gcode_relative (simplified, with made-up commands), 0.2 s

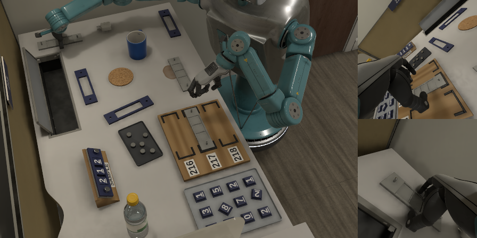R 612 -626 2, 0 0 -100, -51 -86 0, 35, tips 15 13 111, 16 81 112, 6 44 74. L 539 99 140, 0 0 -100, -93 36 0, 36, tips 15 -12 112, 15 -82 113, 6 -44 74. Base. Camera 1330 654 1228, -47 -40 -79, -65 76 0

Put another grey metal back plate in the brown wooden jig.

T1 G91 G1 X-0.1 Y-0.2 Z-0.9 A0.0 B0.0 C0.0 S33.8
T1 M100 (thumb) 0.4 3.1 -3.5
T1 M100 (index) 0.6 -2.8 -3.2
T2 G91 G1 X0.5 Y3.4 Z3.3 A0.0 B0.0 C0.0 S35.7
